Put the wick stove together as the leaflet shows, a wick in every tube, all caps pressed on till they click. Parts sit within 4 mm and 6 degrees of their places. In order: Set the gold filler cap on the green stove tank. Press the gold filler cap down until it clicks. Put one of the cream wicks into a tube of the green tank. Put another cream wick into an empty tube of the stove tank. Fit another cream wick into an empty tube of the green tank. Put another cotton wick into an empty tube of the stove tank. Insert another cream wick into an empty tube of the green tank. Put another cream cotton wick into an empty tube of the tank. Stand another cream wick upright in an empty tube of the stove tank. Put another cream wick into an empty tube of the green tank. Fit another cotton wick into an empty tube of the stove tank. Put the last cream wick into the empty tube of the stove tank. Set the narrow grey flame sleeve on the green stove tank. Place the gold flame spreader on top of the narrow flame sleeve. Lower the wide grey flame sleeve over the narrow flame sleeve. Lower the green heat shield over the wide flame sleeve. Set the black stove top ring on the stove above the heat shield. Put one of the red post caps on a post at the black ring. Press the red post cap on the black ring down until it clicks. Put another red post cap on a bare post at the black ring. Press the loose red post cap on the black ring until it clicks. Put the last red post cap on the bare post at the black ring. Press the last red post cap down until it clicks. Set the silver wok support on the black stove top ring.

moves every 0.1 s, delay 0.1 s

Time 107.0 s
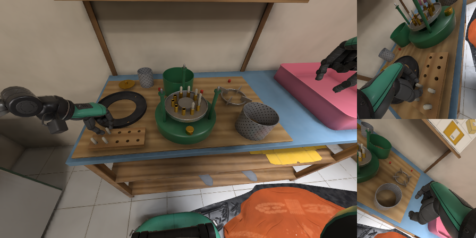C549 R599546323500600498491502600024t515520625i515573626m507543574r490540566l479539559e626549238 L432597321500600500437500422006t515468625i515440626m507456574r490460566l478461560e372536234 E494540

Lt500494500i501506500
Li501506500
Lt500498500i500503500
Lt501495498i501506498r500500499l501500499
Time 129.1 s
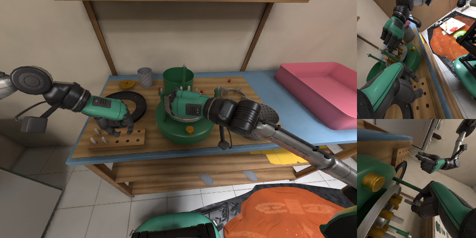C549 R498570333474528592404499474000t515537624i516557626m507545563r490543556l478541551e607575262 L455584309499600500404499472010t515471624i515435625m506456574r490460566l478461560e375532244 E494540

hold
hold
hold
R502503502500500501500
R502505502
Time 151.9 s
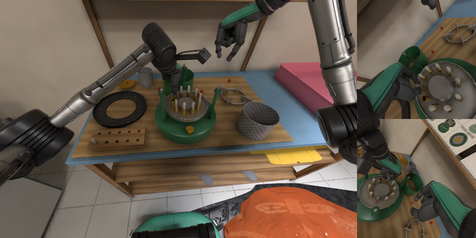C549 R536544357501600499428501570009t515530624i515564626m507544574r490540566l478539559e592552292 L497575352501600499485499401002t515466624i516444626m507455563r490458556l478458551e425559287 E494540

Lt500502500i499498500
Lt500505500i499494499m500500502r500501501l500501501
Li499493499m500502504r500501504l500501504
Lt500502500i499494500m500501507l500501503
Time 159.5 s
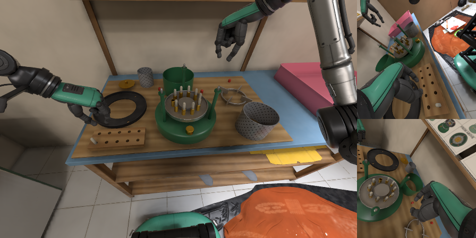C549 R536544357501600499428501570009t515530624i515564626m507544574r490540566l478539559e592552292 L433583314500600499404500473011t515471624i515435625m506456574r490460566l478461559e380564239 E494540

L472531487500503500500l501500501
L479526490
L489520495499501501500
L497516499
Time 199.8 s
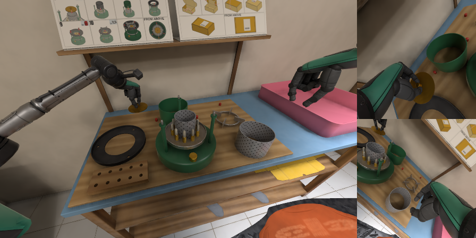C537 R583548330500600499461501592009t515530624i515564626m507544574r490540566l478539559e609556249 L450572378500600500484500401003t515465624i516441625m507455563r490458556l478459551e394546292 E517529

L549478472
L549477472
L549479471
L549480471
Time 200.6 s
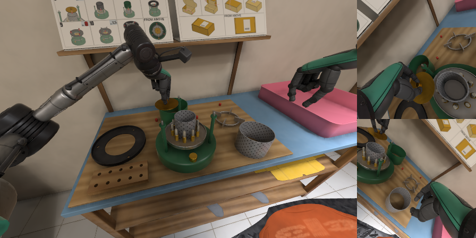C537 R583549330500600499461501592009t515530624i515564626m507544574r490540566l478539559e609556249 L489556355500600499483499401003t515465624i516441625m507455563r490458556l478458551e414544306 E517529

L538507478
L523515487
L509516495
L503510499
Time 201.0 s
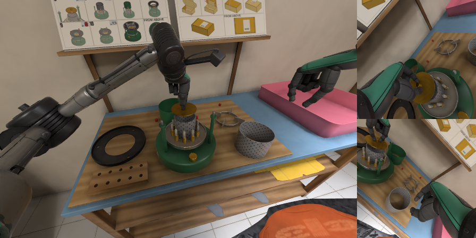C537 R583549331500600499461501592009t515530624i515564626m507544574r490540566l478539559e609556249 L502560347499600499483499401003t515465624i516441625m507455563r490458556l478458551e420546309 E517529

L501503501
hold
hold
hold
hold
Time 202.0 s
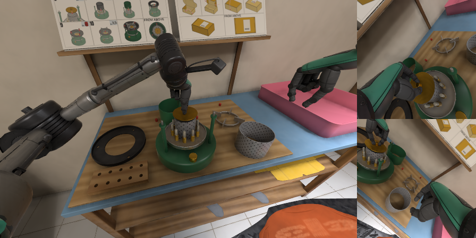C537 R583549330500600499461501592009t515530624i515564626m507544574r490540566l478539559e609556249 L502563347500600499483499401003t516465624i516441625m507455563r490457556l478458551e420547309 E517529

L501505501
L501503501
L501502501
hold
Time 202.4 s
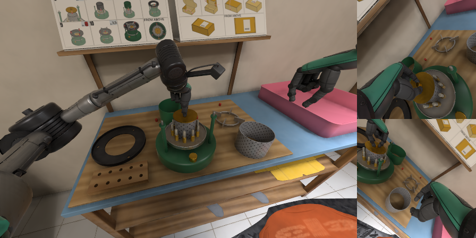C537 R583549330500600499461501592009t515530624i515564626m507544574r490540566l478539559e609556249 L502565347500600499483499401002t516465624i516441626m507455563r490457556l478458551e419548308 E517529

hold
Lt501496499i501504499
Lt499500500i500500501
Lt500501500i500499500
Lt500502500i500498500
Lt500502500i499498499
Lt500503500i499497500
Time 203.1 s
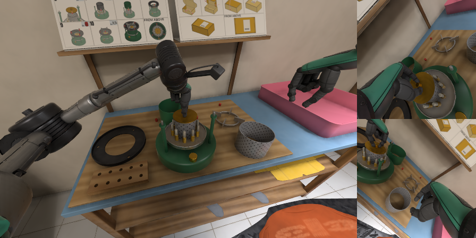C537 R583549331500600499461501592009t515530624i515564626m507544574r490540566l478539559e609556249 L502565347500600499483499401006t516467624i516439626m507455563r490457556l478458551e419548308 E517529

Lt500505500i499493500m500502503r500502503l500501501
Li499493500m500501504r500503504l501502505
Lt499503500i499493500m500501508r500501505l500501504
Lt499502500r500501503l500501503
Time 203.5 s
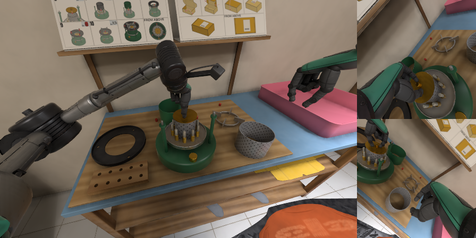C537 R583549331500600499461501592009t515530624i515564626m507544574r490540566l478539559e609556249 L502565347500600499483499401013t516472624i515433625m507456568r490459560l478460555e419548308 E517529

L501498500i500497500m500499504r500500502l500500502
L501492500m500500502r500500502
L502487500i500501500m500500502r500500502l501500502
L502484500i500503500r500500502
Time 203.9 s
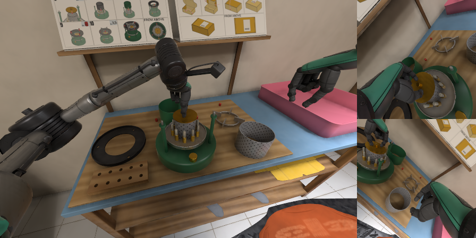C537 R583549330500600499461501592009t515530624i515564626m507544574r490540566l478539559e609556249 L502562347500600499483499401015t515473624i515430625m507457572r490459563l478460557e420547309 E517529

L501488500m499500502r500500502l501500502
Li500503500r500500502
L501499501r500500502
Li500501500m500500501l500500501
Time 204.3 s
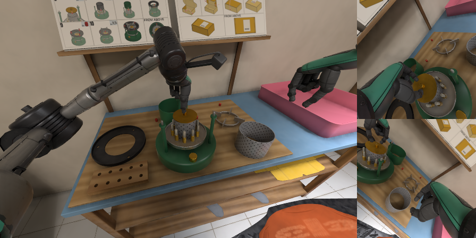C537 R583549330500600499461501592009t515530624i515564626m507544574r490540566l478539559e609556249 L501559347500600499483499401013t515473624i515433625m506457574r490459565l479460559e421545309 E517529

hold
Rt500502500i500496499 L502498500t500497500i500503500
R502498503t500504500i501493500 L504489500500499500500t500495500i500505500
R504499507499500502500t500504500 L508480499501498499500t500495500i500506500
R508513515498501506500t500504500i501495500 L525478496501495497500t500495500i501506500
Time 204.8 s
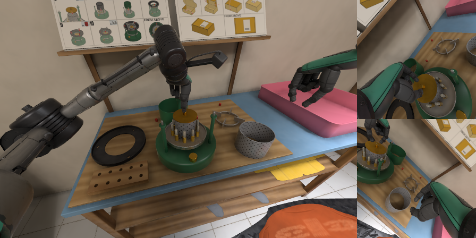C537 R583548331500600499461501592005t515532624i516560626m507544574r490540566l478539559e609555250 L502557347500600499484499401009t515470625i515436626m506457574r490459566l479461559e423544310 E517529

R513531521496502510500t500504500 L542484493501492494500t500495500i501506500e533483510
R516544525495503513500t500504500 L555494491501489492500t500495500i501505500e539482509
R517547526495503515500t500502499i500495499 L558502491501487490500t500499499i500502499e542489507
R516547527495504516500t501510497i502488496m500500497r500500498l501501498 L558508490501486489500t500491497i501510497m500500498r500500499l500500499e546500504
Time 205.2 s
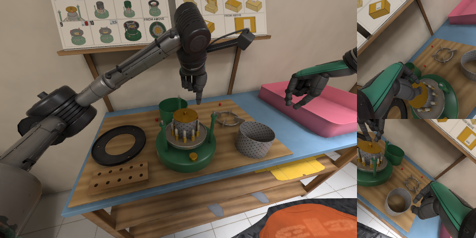C537 R587560339486599493463501593000t515537624i516556626m506544574r490540566l478539559e606560252 L519551344508600501496501400000t515464625i516443626m506457574r490459566l479461559e438538313 E517529

R515549526494504516500t500502499i500498499m499500500r500500499l501500500 L556514489501485488500t500498500i500501500m500499500r500500501l500501500e546506501
R514545524495503514500t501507498i501495498m500500498r500500498l500500499 L554519490502485488500t501494498i501506498m500500499r500500499
R512542521496502511500t500501500i500501500m500500497r500500497l500500497 L551528491502485488500t502485495i503514494m500500497r500500497l501500498
R509532514498502506500t500503499i500497499l500500497 L544538492502485489500t500502501i500497501m500500501r500500501l501500500e529510496
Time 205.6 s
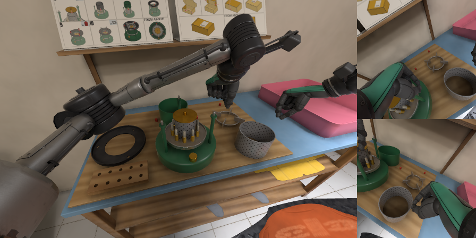C537 R591579348465593486467502594000t515540623i517552624m506544573r490540564l479539558e600562257 L541557340523597506517502401000t516460623i517448624m506456574r490460565l478461559e456542313 E517529

R504522507t500501500i500499500m500500497r500500497l501501498 L535547493501486489500r500500501e520512496
R502512501501501500500t500501500i500499500m500500498r500501498l500501499 L523551496501488490500i498496501m500500502r500500502
R501505500501500500500m500500498l500501499 L514550497501490492500
Rt500498501i500503501m500500502r500499503l500500502 L506541499501494495500
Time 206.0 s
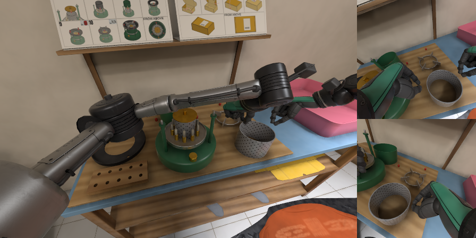C537 R592586351462591486468501595000t515540623i517552625m506544569r490541561l479540555e599563257 L554575338535593513535500406000t515462624i517444625m506456574r490460566l479461559e462548311 E517529

L503529500
L501515501
Rm500500504r500500502l500500502 L501507500
L501501500
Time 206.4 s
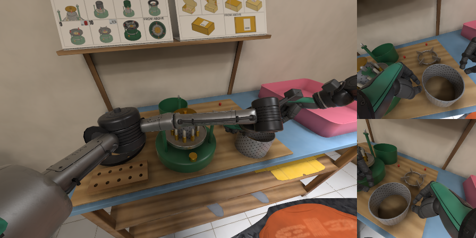C537 R592586351462591486468501595000t515538624i517555626m506544571r490539564l479540557e599563257 L555585338537592515538500408000t515462624i516444625m506456574r490460566l479461559e462553310 E517529

hold
Rr500501501
Rl500499501 L501500501500499500500
hold
L501500500
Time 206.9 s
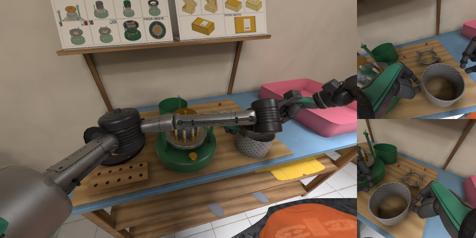C537 R592586351462591486468501595000t515538624i517555626m506544574r490540566l478539559e599563257 L555585338537591516539500408000t515462624i516444625m506456574r490460566l479461559e463553310 E517529

Ll502503500
hold
Ll501503500
Ll501502501
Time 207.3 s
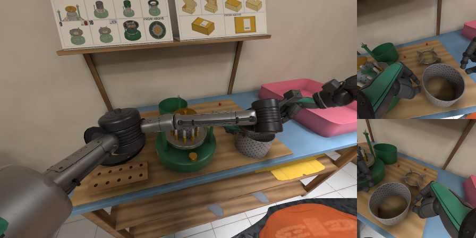C537 R592586351462591486468501595000t515538624i517555626m506544574r490540566l478539560e599563257 L555585338537591516539500408000t515462624i516444625m506456574r490460566l481466561e462553310 E517529

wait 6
Rl502497499
hold
Rl502497500
Rl501498501
hold
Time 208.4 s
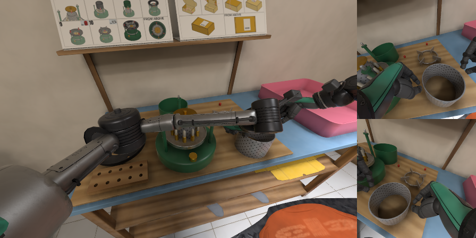C537 R592586351462591486468501595000t515538624i517555626m506544574r490540566l480535560e599563257 L555585338537591516539500408000t515462624i516444625m506456574r490460566l481466561e462553310 E517529

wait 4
R500508500 L501508499
R500516500 L502515499e498504499
R499519500 L503517500e498505499
R498514500 L504513501500500499500e500503499
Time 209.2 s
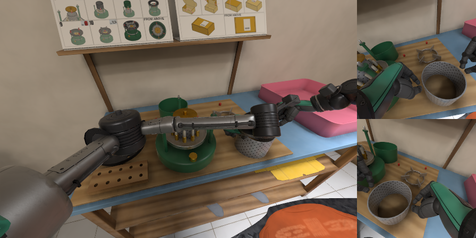C537 R592591351462591486468501595000t515538624i517555626m506544574r490540566l480535560e599565257 L555589338537591516539500408000t515462624i516444625m506456574r490460566l481466561e462554310 E517529

R496509499 L506509501
R495504498 L508504502
R496501498 L507501502
R497499498500500500500 L505499502
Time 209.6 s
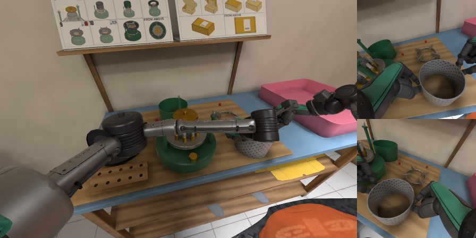C537 R590593350462592486468501595000t515538624i516556626m506544574r490540566l480535560e599567256 L557592339538591516539500408000t515462624i516444625m506456574r490460566l481466561e464555309 E517529

R497493499 L504492502
R496485500i500499500 L504483501
R496472500 L503471500500501499500i500501500
R495463499500500501500 L502462500500502500500i500502500
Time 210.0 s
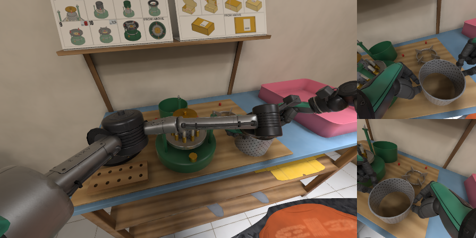C537 R590587350462592487469501595000t515538624i516558626m506544574r490540566l480535560e599565256 L557586339537591515539499408000t514462624i516443626m506456574r490460566l481466561e464553310 E517529

R493455499 L500454501e499478504
R491451499500501501500 L498450502500502500500e498475504
R488449499 L494447502500502499500e493472505
R485449499499501501500 L491448502500503499500e489465505
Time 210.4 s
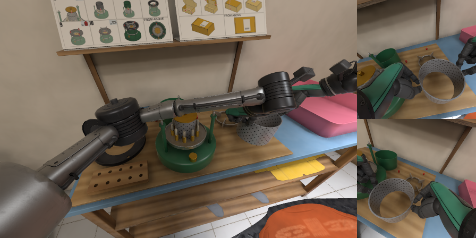C537 R588569350462592488471500596000t515538624i516558626m506544574r490540566l480535560e600559258 L554567339537592514537499407000t514462624i516443626m506457574r490460566l481466561e463544311 E517529

R480451499 L486450502e482457504
R476451499500501501500 L482450502500503499500e480460502
R471454499500501501500 L476453502500503499500
R466458498 L471458502500503500500
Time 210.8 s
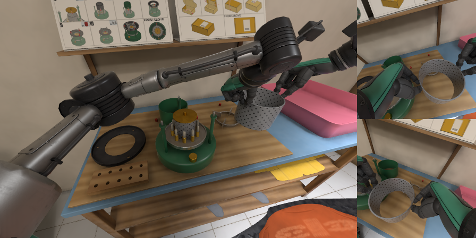C537 R581550350462592489474501597000t515537624i516558626m506544574r490540566l480535560e599551262 L546549340538591513535499406000t514462624i516443626m506457574r490460566l481466561e455530313 E517529

R460464499499501500500 L465464503500503500500
R455470500 L460469503e461484499
R451477500500501501500 L456477503500503499500e454486497
R448483499500501501500 L453483503e449490494
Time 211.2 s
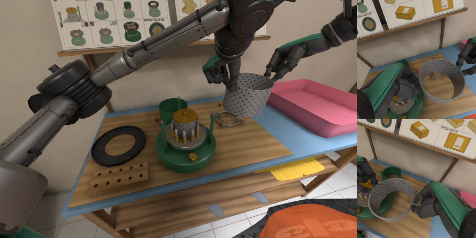C537 R565538350462592490476501597000t515537624i516558626m506544574r490540566l480535560e594547267 L530536340539591512532499405000t515462624i516443626m506457574r490460566l481466561e441524312 E517529

R446490499500501501500 L451490502500503500500e451502493
R445493500500501501500 L450493502500503500500e451506490
R445498499500501501500 L450498502500503500500e450510487
R445500500500501501500 L450499503e450510483
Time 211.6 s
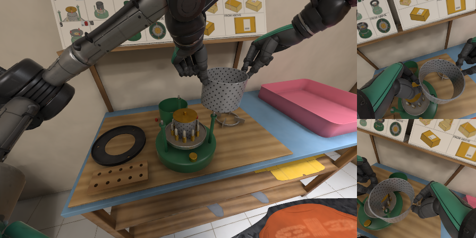C537 R544534349462592491479501598000t515537624i516557626m506544574r490540566l480535560e588547271 L509533341539591511529499404000t515463624i516443626m506457574r490460566l481466561e421526308 E517529

R445504499500501501500 L450504502500502500500e452511479
R447509499500501501500e486500507 L452509502500502500500e452513475
R454517499e493501503 L459517502500502500500e456514473
R463524499500500500500 L468524501500502500500
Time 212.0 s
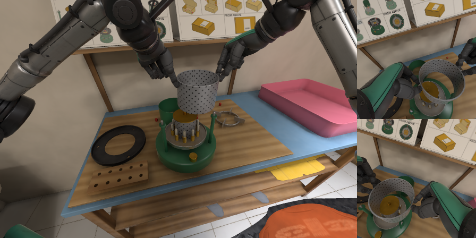C537 R525538349461592492481501598000t515537624i516557626m506544574r490540566l480535560e583548273 L490537342540591511527499404000t515463624i516443626m506457574r490460566l481466561e403531299 E517529

R477525499 L482524501
R488520500500500501500 L494519501
R496512500 L501511501
R498506499 L503505500500501500500
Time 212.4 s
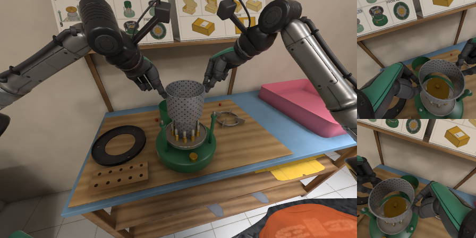C537 R519546349461592492482501598000t515537624i516557626m506544574r490540566l480535560e582552273 L484544342540591510527499404000t515463624i516443626m506457574r490460566l481466561e396534294 E517529

hold
L503500499
hold
L504500500
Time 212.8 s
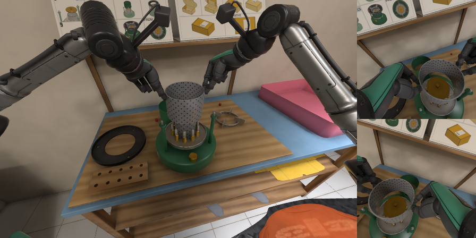C537 R519546349461592492482501598000t515537624i516557626m506544574r490540566l480535560e582552273 L484545342540591510526499404000t515463624i516443626m506457574r490460566l481466561e395534294 E517529

hold
R499501498 L504501499
R498503495 L504502496
R498508494 L504507495
R498513496 L504512496
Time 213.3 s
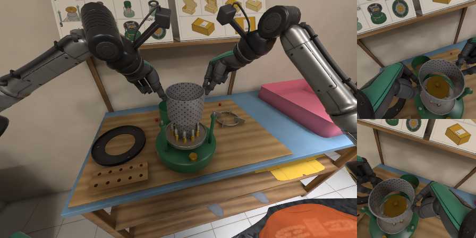C537 R519547348461592492482501598000t515537624i516557626m506544574r490540566l480535560e583554272 L484546341540591510527499404000t515463624i516443626m506457574r490460566l481466561e395535294 E517529

R498518498 L504518499
R498522499 L503522500
R498523499 L503523500
R498521499 L504521500
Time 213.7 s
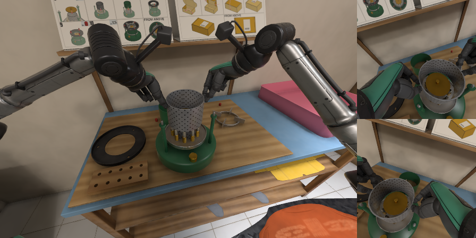C537 R519555348461592492482501598000t515537624i516557626m506544574r490540566l480535560e584559270 L484554341540591510526499404000t515463624i516443626m506457574r490460566l481466561e393537292 E517529

R498515499 L504514500
R498509500 L504508500
R498504500
hold
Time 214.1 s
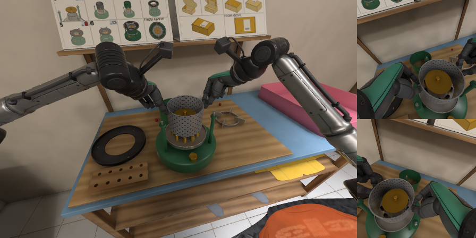C537 R519559348461592492482501598000t515537624i516557626m506544574r490540566l480535560e585561269 L484558341540591510527499404000t515463624i516443626m506457574r490460566l481466561e392539291 E517529

hold
R498502499 L503502500
R498504499 L503504500
R498508499 L503507500
R498510499 L503510500
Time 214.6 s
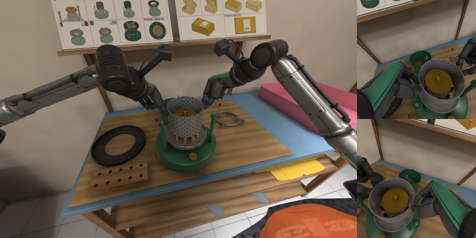C537 R519561348461592492482501598000t515537624i516557626m506544574r490540566l480535560e585562269 L484560341540591510526499404000t515463624i516443626m506457574r490460566l481466561e392539291 E517529

R498514499 L503513500
R498515499 L504514500
R498515499 L504514500
R498512500 L503512500
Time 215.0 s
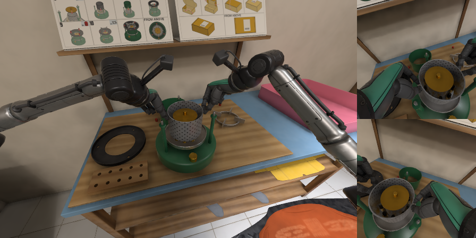C537 R519566348461592492482501598000t515537624i516557626m506544574r490540566l480535560e586565267 L484565341539591510527499404000t515463624i516443626m506457574r490460566l481466561e391540290 E517529

R498510502496499500500 L503510502497501499500
R497508504494499499500 L503508504494501499500
R497505504495500499500 L503504505495500499500
R497503502497500500500 L502502503497500499500
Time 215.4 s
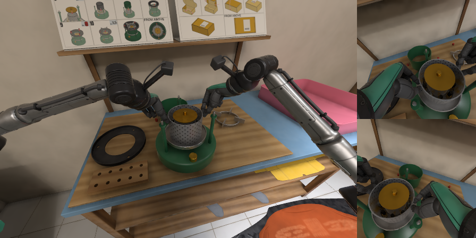C537 R519569349462592487482506598000t515537624i516557626m506544574r490540566l480535560e584564268 L484568342540591505526494404000t515463624i516443626m506457574r490460566l481466561e392541290 E517529

R498501500
hold
hold
hold
R502501501 L500501500
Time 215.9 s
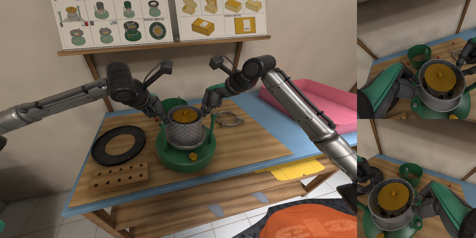C537 R519569349462592487482507598000t515537624i516557626m506544574r490540566l480535560e583564269 L484568342541591504527493404000t515463625i516444626m506457574r490460566l481466561e392541290 E517529

R505500502 L497500500
R505495502 L496494500
R503487501 L498487500
R502478500 L500478500e502491502
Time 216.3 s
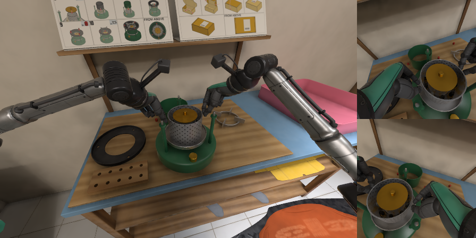C537 R520567349462591486482507598000t515537624i516556626m506544574r490540566l480535560e584563269 L482566342541591504526492404000t515463625i516445626m506457574r490460566l481466561e390541289 E517529

R502472501 L501472501
R502473501 L501473501
R501479500 L502480500
R501490500 L502489500
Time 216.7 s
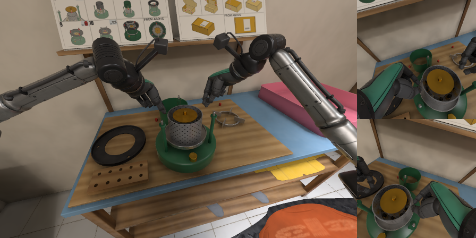C537 R520557349462591486482507598000t515537624i516556626m506544574r490540566l480535560e582557271 L482556342541591504526493404000t515463625i516445626m506457574r490460566l481466561e392537291 E517529

hold
hold
hold
L501500500 B501503505
R501500500 B504512518
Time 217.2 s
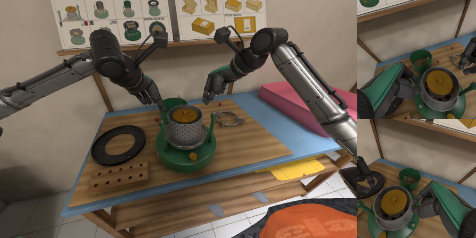C537 R520556349462591486482507598000t515537624i516556626m506544574r490540566l480535560e582557272 L482555342541591504526493404000t515463625i516445626m506457574r490460566l481466561e392537291 E517529

B508524536
B511535553
B512542563
B512543565
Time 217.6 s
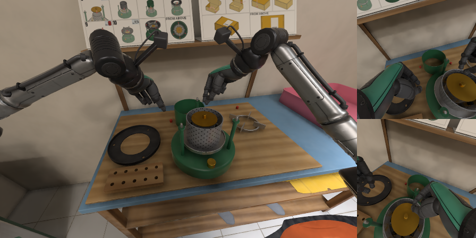C537 R520556349462591486482507598000t515537624i516556626m506544574r490540566l480535560e582557271 L482555342541591504526493404000t515463625i516445626m506457574r490460566l481466561e392537291 E517529

B511539559
B509529546
B506517527
hold
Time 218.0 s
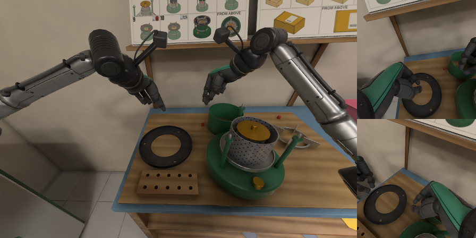C537 R520556349463592486482508598000t515537624i516556626m506544574r490540566l480535560e583557271 L482555342541591504526492404000t515463625i516445626m506457574r490460566l481466561e393537290 E517529

hold
hold
hold
hold
